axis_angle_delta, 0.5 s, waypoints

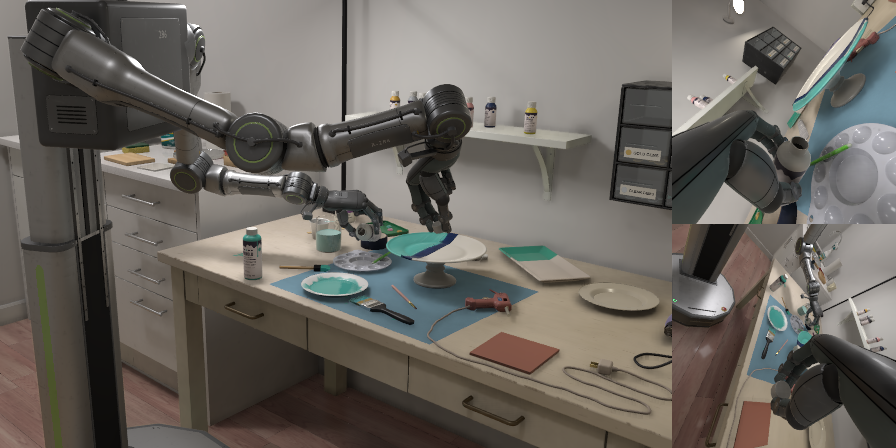R 792 -120 309, 31 13 -94, -63 77 -10, 20, tips 18 36 147, 28 74 149, 8 75 149, -12 51 67, -26 50 61. L 507 540 86, 39 40 -83, -89 -7 -46, 40, tips 19 -23 148, 29 -80 149, 7 -81 150, -12 -51 66, -26 -50 60. Camera 945 -1460 682, -25 93 -27, 97 26 0

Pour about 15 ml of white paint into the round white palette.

right position: 0.0 0.0 0.0; rotation: 1.00 0.02 0.01 0.1; gripper: 0.5; thumb: 0.4 3.9 -1.7; index: -0.3 -2.0 -0.7; middle: -0.1 -1.9 -0.9; ring: 0.0 0.0 0.0; little: 0.1 0.0 0.0
left position: -0.1 0.0 0.0; rotation: 0.37 0.93 0.06 2.1; gripper: 2.5; thumb: 0.4 -4.8 -1.6; index: -0.4 2.3 -0.8; middle: -0.1 2.4 -1.0; ring: 0.0 0.0 0.0; little: 0.1 0.1 0.1
